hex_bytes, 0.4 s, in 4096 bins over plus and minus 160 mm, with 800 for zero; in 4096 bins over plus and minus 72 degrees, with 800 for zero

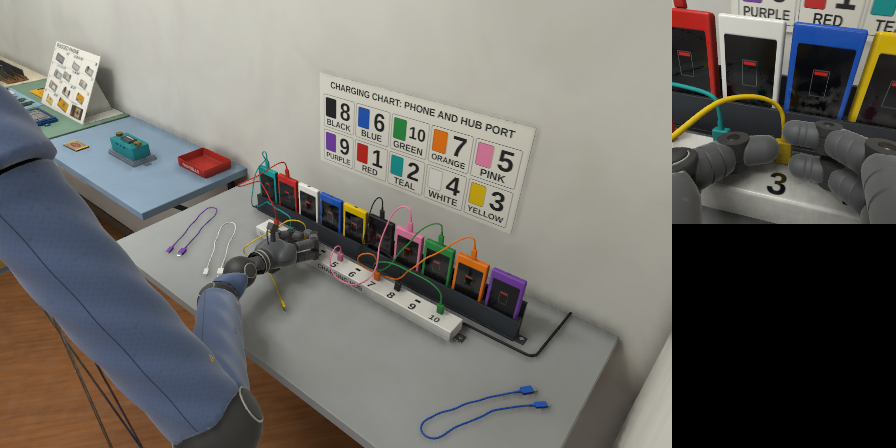R -76 757 1109, 53 18 83, 84 -5 -53, 5, tips 0 -16 159, 15 8 162, -15 15 160. Base. Camera 1661, 0 54 84, 100 -1 0

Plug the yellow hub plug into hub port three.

8828027F3800800800FFF8007748608008AD85080088A850800800800
